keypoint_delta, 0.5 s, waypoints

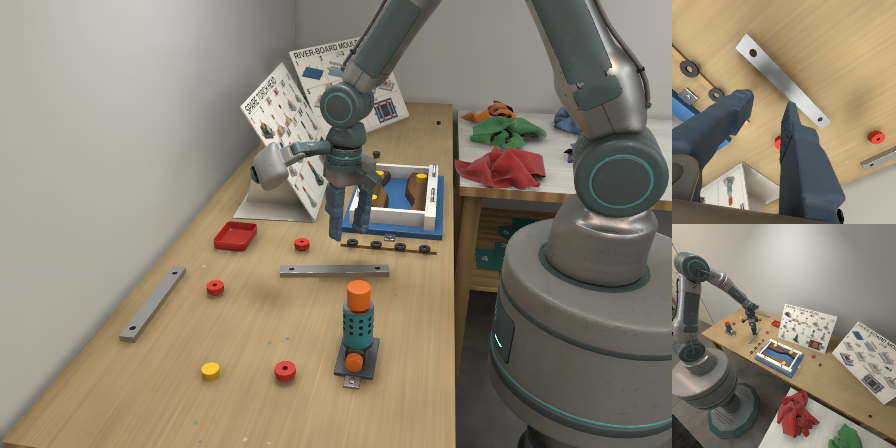R 2 517 918, -7 100 -3, -87 -7 -48, 38. Base. Camera 598, 0 48 88, 100 0 0

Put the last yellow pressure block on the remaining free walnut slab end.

R421501363502500476488498543 B500500500
